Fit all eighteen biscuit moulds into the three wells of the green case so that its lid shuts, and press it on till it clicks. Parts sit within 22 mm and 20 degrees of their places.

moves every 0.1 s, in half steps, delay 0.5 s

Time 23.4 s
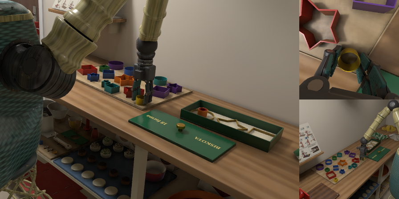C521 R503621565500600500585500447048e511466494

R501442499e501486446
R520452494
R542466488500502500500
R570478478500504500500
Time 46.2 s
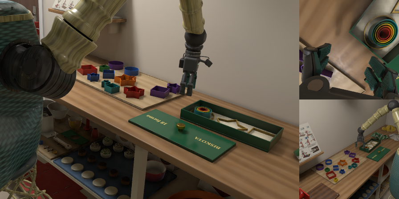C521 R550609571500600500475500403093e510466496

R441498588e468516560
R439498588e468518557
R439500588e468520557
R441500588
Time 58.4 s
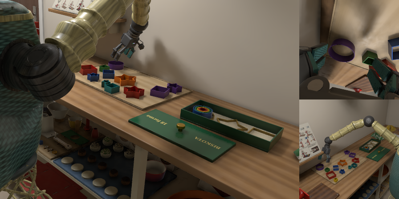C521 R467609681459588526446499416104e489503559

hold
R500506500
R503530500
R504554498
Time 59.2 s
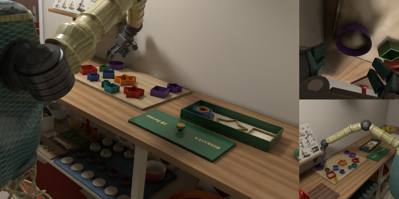C521 R460612691457585530444500417104e485512566

hold
R500500500500500500481
hold
hold
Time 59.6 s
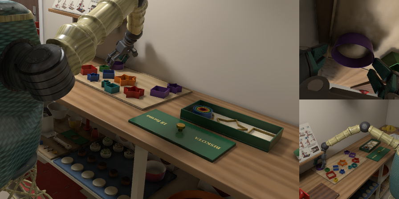C521 R460621691457585530443500418104e486515567

hold
hold
hold
R500484500
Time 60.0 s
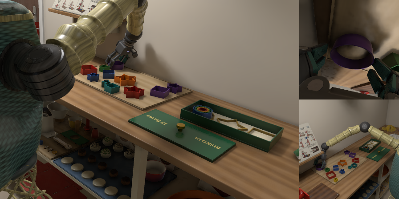C521 R460621691457585530443500418104e486516567

R500466500
R499446499
R501440496e501470484
R511450483
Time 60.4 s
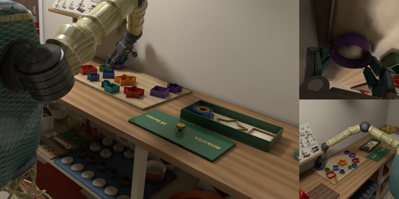C521 R460621691457585530443500418087e486516567

R525468465
R541480445
R553488426
R560492416500500500500
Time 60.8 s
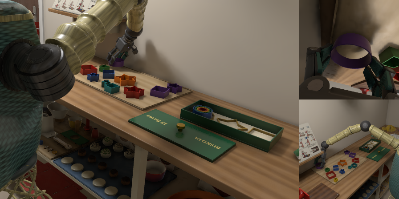C521 R460615691457585530443500418087e485512566

R563492413
R563492413e558464431
R563494413e558470431
R563494413e552472431
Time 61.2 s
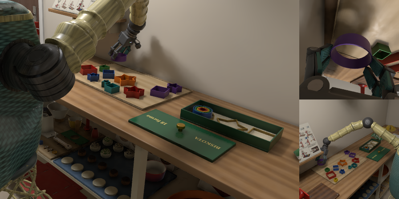C521 R467607682457585530443500418087e493501555

R563496413e548474429
R563498413497502500500e548478429
R561498415
R563498413
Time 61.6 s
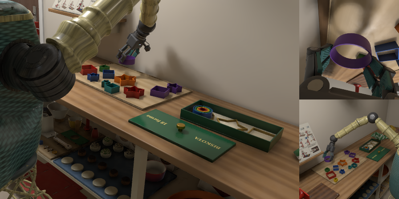C521 R479605666457585531442501418087e502495544

R563498413
R566498413
R564500415
R564500415e538494423
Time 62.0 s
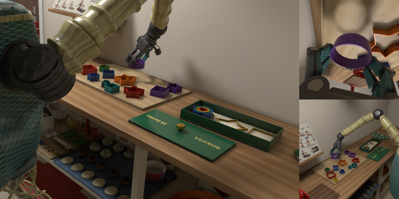C521 R494604645457585531442500419087e516488525

R563500413499500499500e538496420
R564500412
R563500413
R563500413
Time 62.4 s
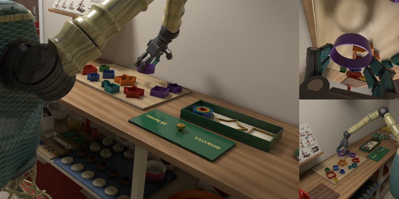C521 R506604628457585531442500419087e522485513

R564500415499502499500
R566502413e522504422
R563502413
R564504412
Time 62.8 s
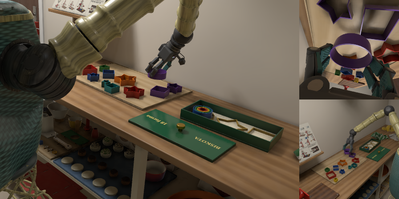C521 R519604610458585531441501419087e530484495

R566504413
R564504415e515514426
R564504415
R564508412
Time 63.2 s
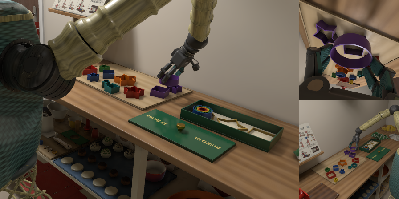C521 R534604589458585532441501420087e536485474

R563508413497502500500
R559508421e507516440
R553508429
R541512448
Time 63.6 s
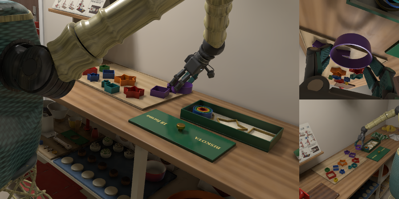C521 R546605573458585532441501420087e539487461

R525514468
R511510486499500499500
R504502496
hold
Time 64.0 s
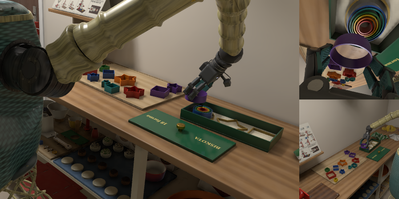C521 R559607555458585532440500420087e541490446

hold
R499518501
R499536501
R500542500
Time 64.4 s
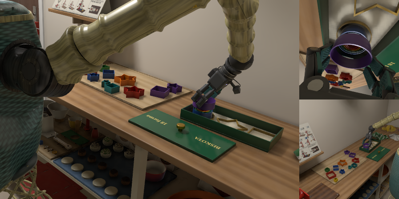C521 R565609547458585532440500420087e542492441

R500538500e517524502
R499530499e514520500
R499522499
R500512500
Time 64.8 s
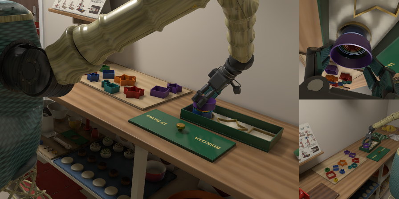C521 R565611547458585532440500420087e542493442

R499506501500500500515
hold
hold
hold
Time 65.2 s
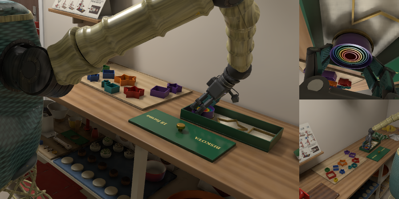C521 R565619547458585532440500420087e546497443

hold
hold
hold
R499466499
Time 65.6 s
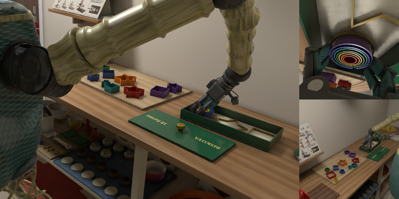C521 R565621547458585532440500420102e546498444

R496436502
R479438510498500496500
R458462521494498492460e471456522
R436476536493496490460e467452540
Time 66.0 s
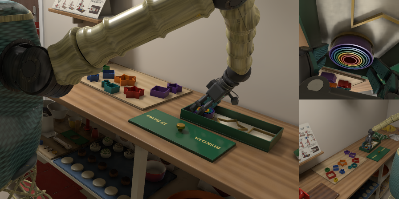C521 R565621547458585532440500420102e546498444

R421484546493498490460e463446556
R412488549493498490460e459446566
R409490549493498490477e454446572
R409492549493498490500e450448573
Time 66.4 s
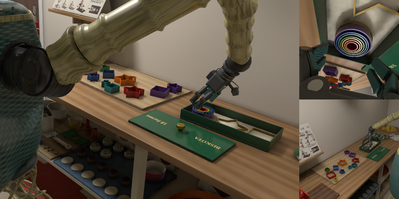C521 R563611548460586531440501420102e542492443

R407492552493498490500e445450578
R407492552493496490500e443454581
R408494551493496490500e437458581
R408496551493498490500e433460582
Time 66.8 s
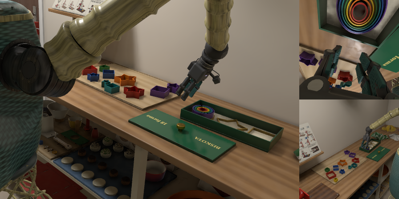C521 R544608559467591524442500419041e531478458

R407498549494498489500e427464583
R407496552494498489500e422466583
R407498549493498490500e417472581
R411498550493498490500e414476579
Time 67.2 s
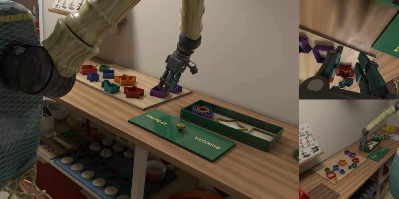C521 R524606570474595518443500418041e518467476

R409498552493498490500
R408500551495496490500
R407502549495496490500
R408504551494498489500e404496566
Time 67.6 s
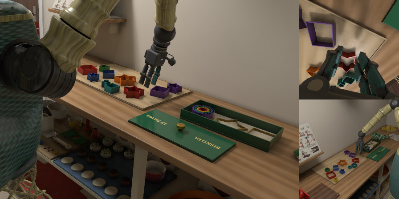C521 R506606579481597513444500417041e505461491

R409506552493498490500e404502566
R412508549494498492500e404506561
R419510545495498490500e407510555
R437514531494498492500
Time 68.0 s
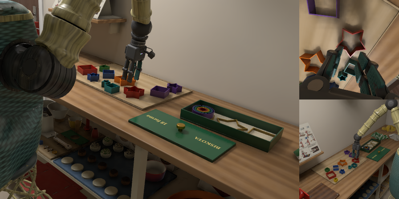C521 R486606590488599508446500416041e485457508

R457518522497498494500
R479514513
R494504503500500500500
hold
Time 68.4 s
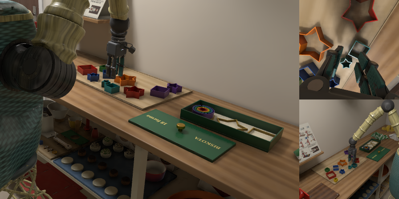C521 R465608602497600502448500415041e458457525

hold
R500530500
R501558499
R501554499
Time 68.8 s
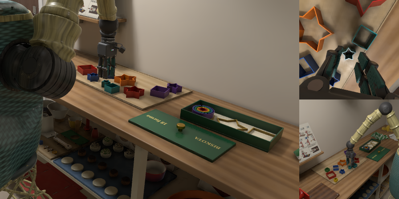C521 R460611605500600500448500414041e451459530

R500530500
hold
R499502499
hold
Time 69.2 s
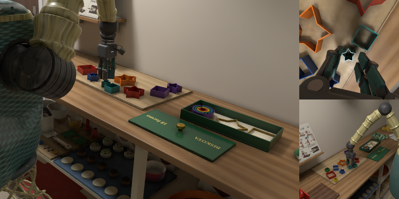C521 R460617605500600500448500414041e451462534

R500500500500500500487
hold
hold
R500500500500500500493
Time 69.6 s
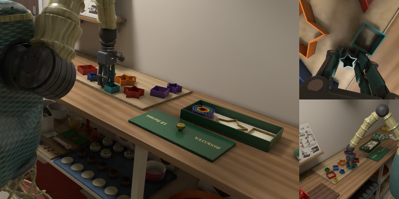C521 R460621605500600500448500414041e451464537

hold
hold
R500484500
R500466500e501482476
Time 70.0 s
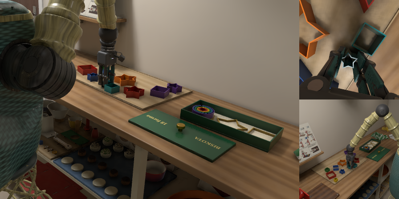C521 R460621605500600500448500414032e451464537

R499448499e500474465
R503442497e500472459
R518452490e509476462
R536468476e520480464
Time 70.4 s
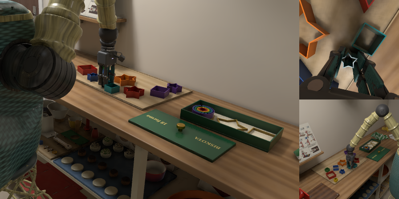C521 R460620605500600500448500414031e451463536

R564480462e539482462
R584488450500502500500e550486459
R595490444e557488457
R596492442499502499500e555490456
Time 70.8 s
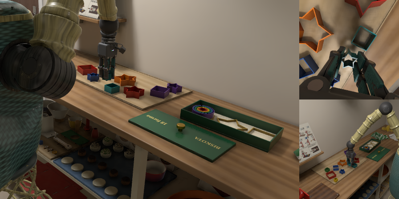C521 R460610605500600501448500414031e451459530

R596492442e555492456
R597496441499502499500e551494458
R597496441e551496458
R597496441499502499500e553498456
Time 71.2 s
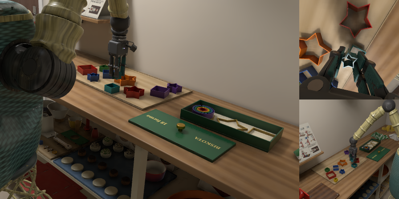C521 R478606594499600501447500415031e462455519

R597498441e550500456
R596498442500502497500e550502456
R596498442500502497500
R597498441499502499500
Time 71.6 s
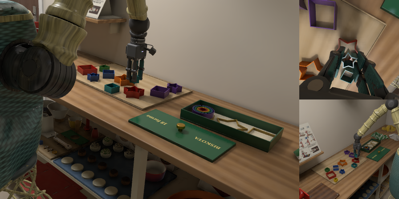C521 R496604583499600501447500416031e472454511

R597500441499502499500
R599500442e548512455
R598500444499502499500e550514453
R597500441e548516455
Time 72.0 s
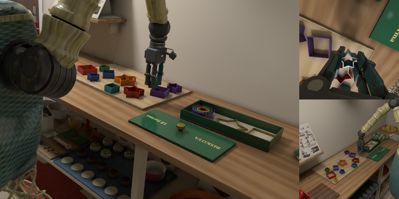C521 R517604570500600501445500416031e484454501

R596502442500502497500e544516456
R596502442500502497500e546518458
R597504441e546520461
R599506442499502499500e546524461
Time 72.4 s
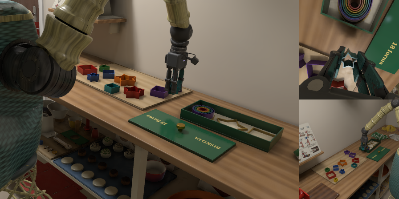C521 R538604558499600500445500417031e496456491

R598508444
R595508444499502499500
R589508447e540528466
R578508453500502497500e537528469
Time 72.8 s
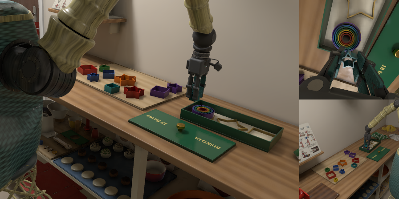C521 R559604545500600501443500418031e507459480

R558512465
R536514479
R515508493499502499500
hold
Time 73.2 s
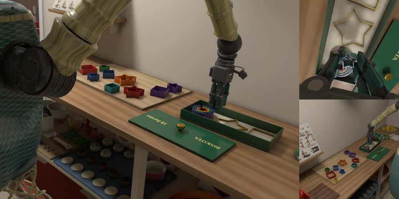C521 R581607531499600500442500418031e519467469

R497498500500500500500
hold
R499502501
R499518501
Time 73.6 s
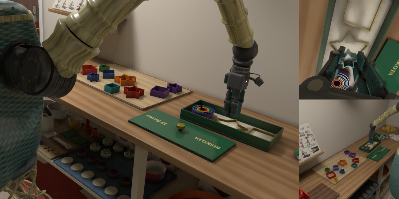C521 R591609526500600500442500419031e524471466

R497536500
R499542499
R499538499
R499528499e513514504
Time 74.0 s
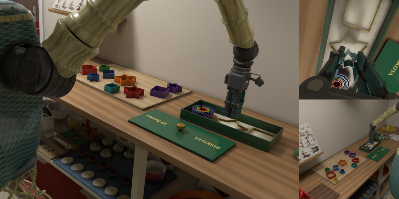C521 R591609526500600500441500419031e524471467

R497520500e510510501
R497512500e507506501
R499506501500500500512
hold
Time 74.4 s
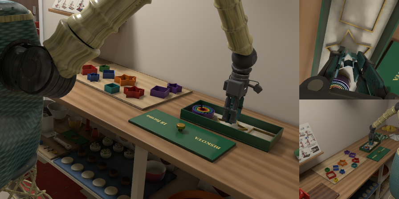C521 R591618526500600500441500419031e527474470

hold
hold
hold
hold
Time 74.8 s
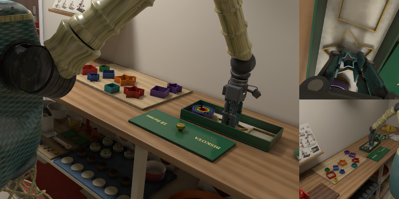C521 R590621526500600500441500419035e529476470

hold
R500466500
R496436502
R479438510501502499500
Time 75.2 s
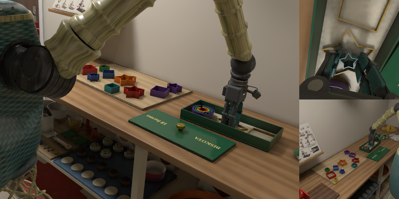C521 R590621526500600500441500419043e529476470

R460462525500506500519e468472508
R437480543499506501500e465472528
R419488556500506500500e457470542
R408490562500506500500e453470549
R403488562500506500500e452472551
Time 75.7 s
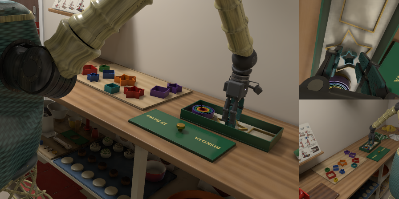C521 R590615526500600500441500419043e526473468

R404490563500506500500e450474549
R407494563e450478549
R404494563500504503500e450482549
R404494563500506503500e450482549
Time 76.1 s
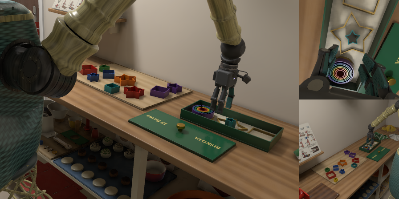C521 R578609534500600501438501422062e518466474

R404494563500506500500e449484548
R404496563500506500500
R407496563501506501500
R406498565501506501500
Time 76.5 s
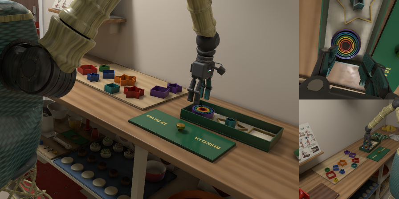C521 R558607547501600500435501424062e506460485

R404498563501506501500e446494545
R404498563501506501500e449496542
R406496565501506501500e446498542
R405496565501506501500
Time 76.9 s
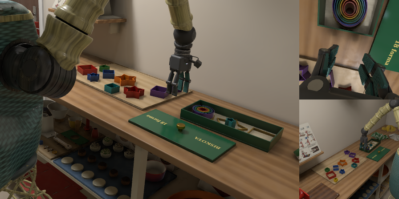C521 R535606563501600500431500427062e491456500

R405498565501506501500
R404498563
R407498563500504503500e446506540
R407500563500506503500e447508538
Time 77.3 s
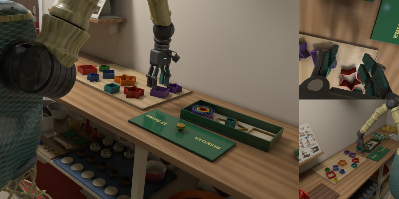C521 R517606575501600500428501430062e481455508

R406502565501506501500e444510538
R405500565501506501500e440512537
R406500565501506501500e440514537
R405504565501506501500e440518537
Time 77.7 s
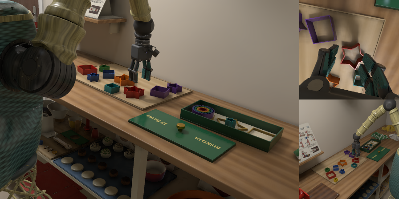C521 R494606590501600500425501433062e463455520

R407506563501506501500e440520537
R407506563501506501500e457522534
R408506562501506501500e478522532
R417508556500504500500e499522530
